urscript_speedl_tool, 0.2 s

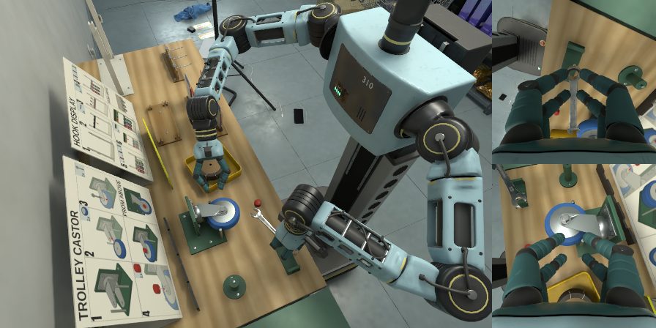R -91 749 467, 12 76 -64, -98 0 -17, 24, tips 18 -20 131, 19 20 131, -19 20 131, -19 -19 131. L 117 763 288, -1 100 0, -75 -1 -66, 13, tips 19 14 131, 19 -15 131, -19 -12 131, -19 11 130. Base. Camera 1672, 0 81 59, 100 -1 0

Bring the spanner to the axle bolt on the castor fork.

speedl(in_tool([0.000, 0.000, 0.000, 0.00, 0.00, 0.00]), a=5) # right
rq_move(200) # right
set_thumb([0.000, 0.000, 0.000]) # right
set_index([0.000, 0.000, 0.000]) # right
set_middle([0.000, 0.000, 0.000]) # right
set_ring([0.000, 0.000, 0.000]) # right
speedl(in_tool([-0.080, -0.011, 0.005, -0.01, -0.02, -0.60]), a=5) # left
rq_move(255) # left
set_thumb([0.000, 0.000, 0.000]) # left
set_index([0.000, 0.000, 0.000]) # left
set_middle([0.000, 0.000, 0.000]) # left
set_ring([0.000, 0.000, 0.000]) # left
set_base([0.000, 0.000, 0.00])
